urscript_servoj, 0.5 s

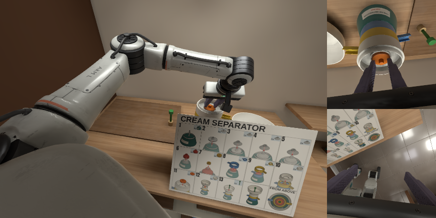R joints 107 44 -78 107 -70 108 -112, 397 -188 294, -1 0 -100, 0 -100 0, 128. L joints 106 27 -106 87 70 -85 -84, 624 217 205, 46 34 -82, -59 81 0, 32. Torso joints 396. Base. Head 43 38. Camera 133 59 538, 57 54 -61, 69 -73 0
servoj([1.8668, 0.7676, -1.3700, 1.8761, -1.2244, 1.8902, -1.9553]) # right
rq_move(0) # right
servoj([1.8493, 0.4795, -1.8539, 1.5144, 1.2229, -1.4872, -1.4646]) # left
rq_move(192) # left
set_torso([0.396])
set_base([0.000, 0.000, 0.0000])
set_head([0.7577, 0.6592])

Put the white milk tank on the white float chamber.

servoj([1.8673, 0.7665, -1.3700, 1.8761, -1.2240, 1.8904, -1.9542]) # right
servoj([1.8775, 0.3811, -1.7724, 1.2537, 1.3874, -1.6798, -1.3801]) # left
set_base([0.000, 0.000, 0.0002])
set_head([0.7564, 0.6586])
